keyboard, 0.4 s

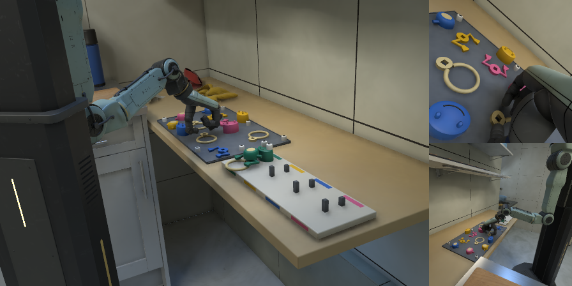R -73 475 1344, -1 100 -1, 88 2 47, 21, tips 22 28 128, 23 84 130, 8 53 90, -13 49 80. Base. Camera 493, -3 36 93, 100 8 0

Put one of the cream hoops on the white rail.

> f15 w1 x7 thumb 0 5 0 index 0 -5 0
